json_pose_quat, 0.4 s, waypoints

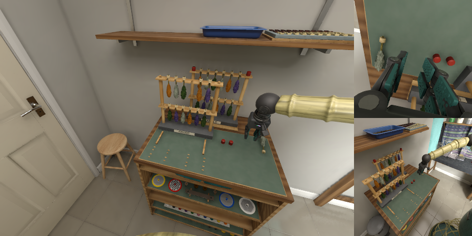R 736 -252 143, 26 -7 -96, 14 99 -3, 32. Camera 136 18 648, 78 17 -60, 21 -98 0
{"arm": {"position": [0.736, -0.252, 0.143], "rotation": [0.134, 0.067, 0.988, -0.025], "gripper": 0.032}}

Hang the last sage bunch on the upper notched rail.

{"arm": {"position": [0.725, -0.353, 0.074], "rotation": [0.000, 0.091, 0.996, -0.001]}}
